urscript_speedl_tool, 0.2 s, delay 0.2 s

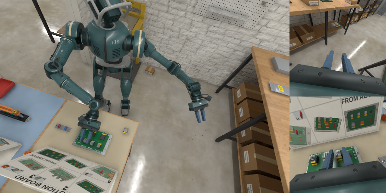R -229 838 233, -23 57 -79, -96 -1 28, 27. L 457 767 363, 31 55 -78, -93 -1 -38, 27. Base. Camera 888, 11 83 55, 99 -13 0

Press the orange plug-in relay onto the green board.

speedl(in_tool([0.071, 0.126, -0.103, 0.05, -0.03, -0.04]), a=5) # right
rq_move(158) # right
speedl(in_tool([0.000, 0.000, 0.000, 0.00, 0.00, 0.00]), a=5) # left
rq_move(193) # left
set_base([0.000, 0.000, 0.00])
